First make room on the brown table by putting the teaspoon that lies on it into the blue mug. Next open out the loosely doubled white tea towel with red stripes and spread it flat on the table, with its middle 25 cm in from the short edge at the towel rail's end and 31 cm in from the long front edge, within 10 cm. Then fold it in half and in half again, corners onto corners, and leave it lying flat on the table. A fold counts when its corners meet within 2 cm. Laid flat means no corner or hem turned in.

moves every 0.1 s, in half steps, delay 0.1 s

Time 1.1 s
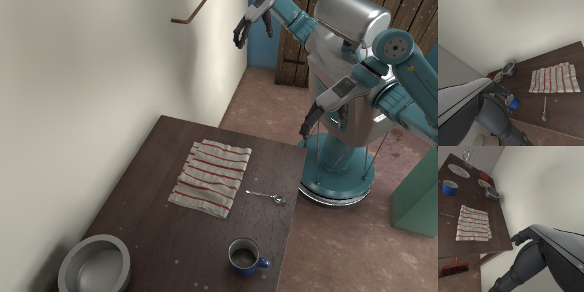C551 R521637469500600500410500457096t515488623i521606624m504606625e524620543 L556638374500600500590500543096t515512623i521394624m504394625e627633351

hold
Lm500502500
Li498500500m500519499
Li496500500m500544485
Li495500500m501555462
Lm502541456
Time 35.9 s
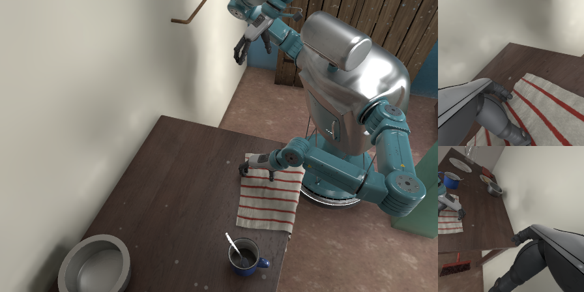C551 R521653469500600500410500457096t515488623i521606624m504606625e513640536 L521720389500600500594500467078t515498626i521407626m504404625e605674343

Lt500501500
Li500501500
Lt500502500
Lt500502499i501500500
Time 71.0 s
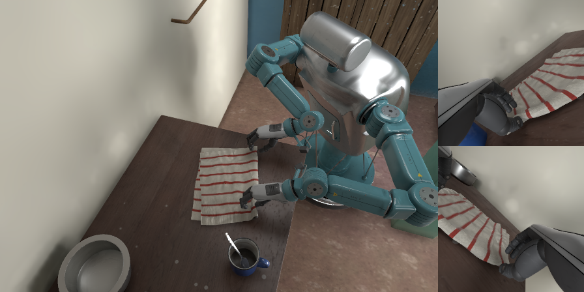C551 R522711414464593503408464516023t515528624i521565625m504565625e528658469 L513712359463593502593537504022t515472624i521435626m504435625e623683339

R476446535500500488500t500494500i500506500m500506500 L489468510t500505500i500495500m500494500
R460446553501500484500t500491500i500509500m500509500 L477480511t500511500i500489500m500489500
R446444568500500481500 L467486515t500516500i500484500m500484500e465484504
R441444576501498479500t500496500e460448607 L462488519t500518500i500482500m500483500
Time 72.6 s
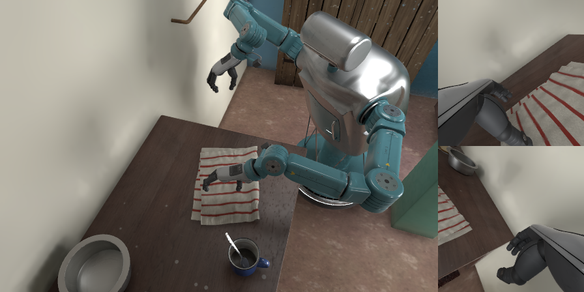C551 R493680461500600499401500490040t515519624i521574625m504574625e509646535 L490706370477597502597523501088t515505624i522402626m504402625e593676347

L474516512498504485500
L473516514498504485500
L473516514498502485500
L474516512498502485500
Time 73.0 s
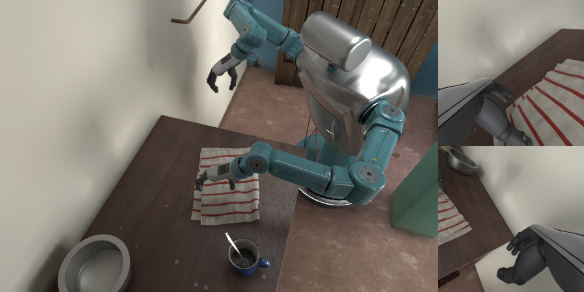C551 R493680460499600500401499490040t515519624i521574625m504574625e509646535 L484709373488599501599512498088t515505624i522402626m504402625e583675353

L478512510498502487500
L484508507499502490500
L491506504
L496502502
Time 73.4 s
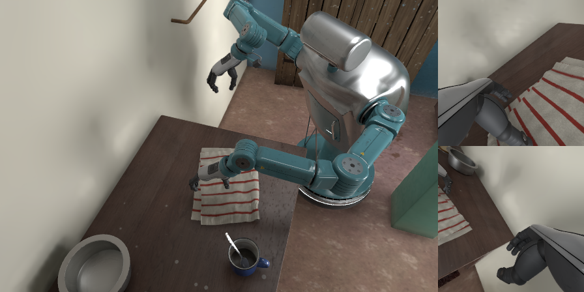C551 R493680460499600500401499490040t515519624i521574625m504574625e509646535 L480712375498600500600502497088t515505624i522402626m504402625e575674359

hold
hold
L500506500
L500514500
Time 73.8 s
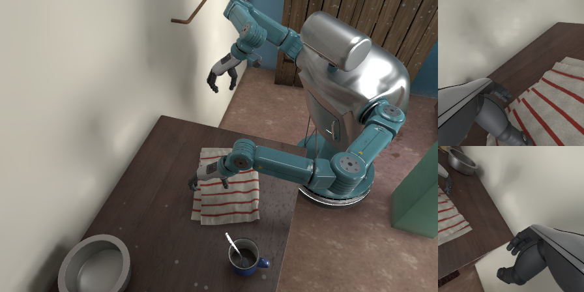C551 R493680461499600500401499490040t515519624i521574625m504574625e509646535 L480712375499600500600501496088t515505624i522402626m504402625e574674359

L500522500
L500524500
L500522500
L500516500
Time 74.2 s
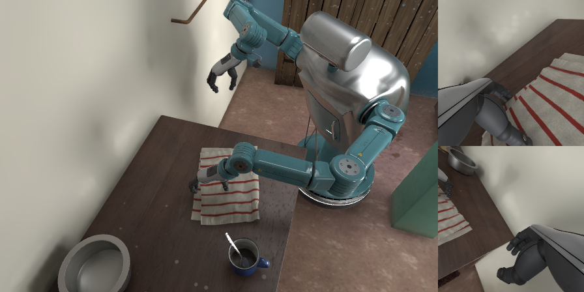C551 R493680460500600500401499490040t515519624i521574625m504574625e509646535 L480717375499600500600501496088t515505624i522402626m504402625e574676359

L500510500
hold
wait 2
L500502500
L500506500e500496500
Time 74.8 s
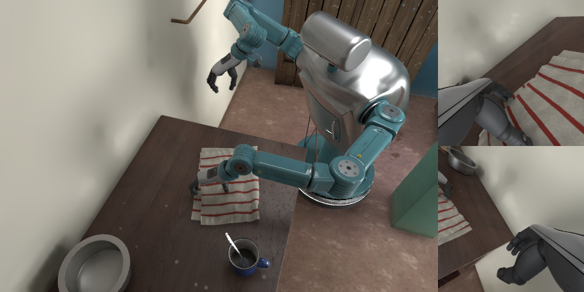C551 R493680460499600500401499490040t515519624i521574625m504574625e509646535 L480718376499600500600501496088t515505624i522402626m504402625e575678359

L500508500
L498508499
L500512500
L500500500
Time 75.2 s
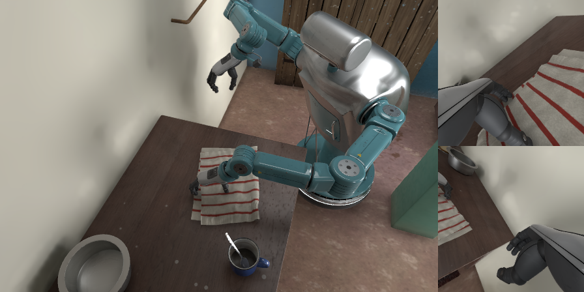C551 R493680461499600500401499490040t515519624i521574625m504574625e509646535 L479720375499600500600501496089t515505624i522402626m504402625e575677359

Lt500499500
hold
hold
hold
hold
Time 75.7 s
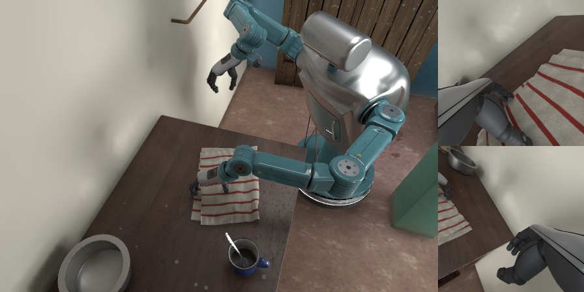C551 R493680460499600500401499490040t515519624i521574625m504574625e509646535 L479720376499600500600501496089t515505624i522402626m504402625e575677359

hold
L500502500
L500504500t500499501
L501506498500502500500
L504508498
L517510496501502498500
L529510495501504498500t500498500i499502500m500501500
L547508492501506498500t500494501i499504501m500503500
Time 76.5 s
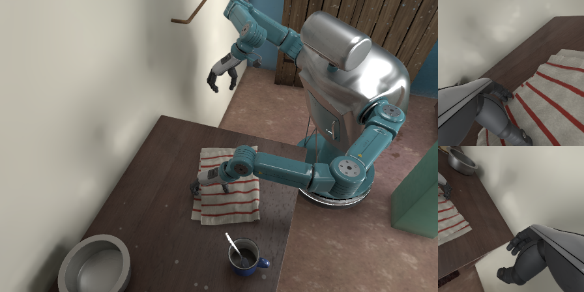C551 R493680461499600500401499490040t515519624i521574625m504574625e509646535 L481720375499600500600501495087t515503625i522402626m504402625e576678358

L563508490499510497500t500492501i500506501m500504500
L573508489498512499500t500495500
L577508489500512500500t499500500i500502500
L581508487501512498500t500504499
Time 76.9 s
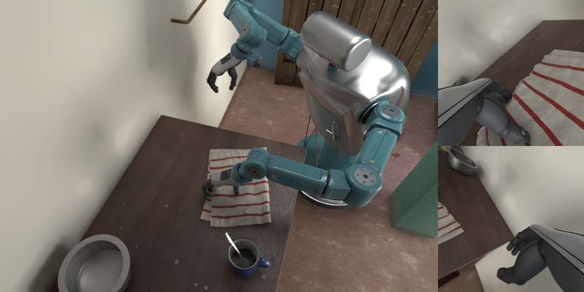C551 R493680461500600500401500490040t515519624i521574625m504574625e509646535 L494719373500600499599500488073t516494626i521407627m504405625e589678349

L581508487501512498500t500505499i500499499m500501500
L582508489501512498500t500505499i500499499
L582506489501512498500
L575506490501510498500
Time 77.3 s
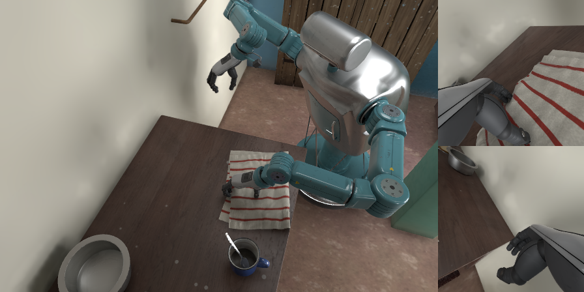C551 R493680461500600500401500490040t515519624i521574625m504574625e509646535 L509719371500600500598500481077t515498625i521406626m504405625e600680344

L565506491501510498500
L551506494501508498500
L535508496t500502499
L519508495501502498500
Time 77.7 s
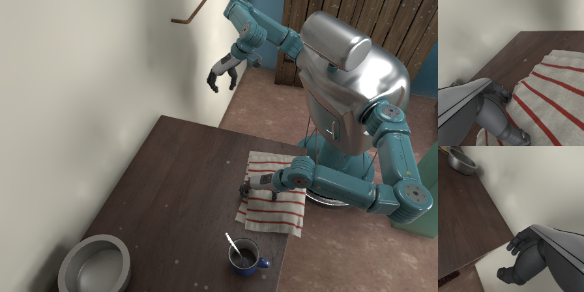C551 R493680461500600500401499490040t515519624i521574625m504574625e509646535 L522720369500600500597500474079t515499625i521406625m504405625e613681340

L508508498
Lt500501500m500503500
Li500501500
hold
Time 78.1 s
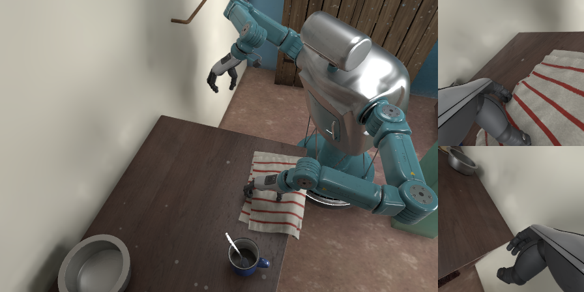C551 R493680461499600500401499490040t515519624i521574625m504574625e509646535 L524720369500600500596500474080t515500624i521405625m504404625e615682340

hold
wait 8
L504508500
L508508498
L518508494499502497500
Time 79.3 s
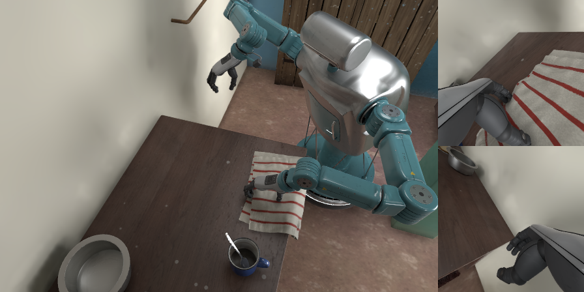C551 R493680461499600500401499490040t515519624i521574625m504574625e509646535 L525720369500600500596500474079t515500625i521406625m504405625e616682340

L527508491499504497500
L538508488
L545508488500504496500
L551508487
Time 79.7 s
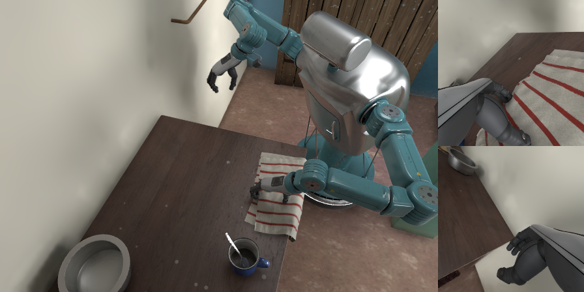C551 R493680461500600500401499490040t515519624i521574625m504574625e509646535 L531720367500600500596500472080t515500625i521406625m504405625e620682339

L553508486
L555508487501502498500m500502501
L552508488
L545506488
